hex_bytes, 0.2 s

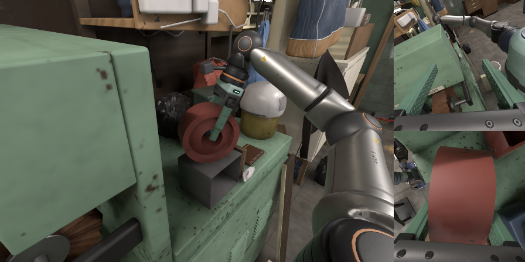R 34 273 479, -37 92 -10, -27 0 96, 64. L -264 39 0, 71 27 65, 58 29 -76, 80. Camera 490, 0 50 86, 100 0 0

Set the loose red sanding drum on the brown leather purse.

7B18517007D27FF885511800800800800800800000
